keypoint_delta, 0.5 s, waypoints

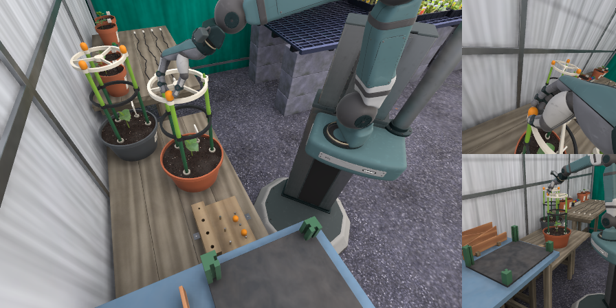R -161 337 532, -29 86 -42, -86 -3 51, 20, tips 15 28 124, 24 61 126, 6 65 125. Base. Camera 813, 1 74 67, 100 -1 0

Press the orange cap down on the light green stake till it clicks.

R486476491539518527524518520t501499500i500506500m500502500 B500500500
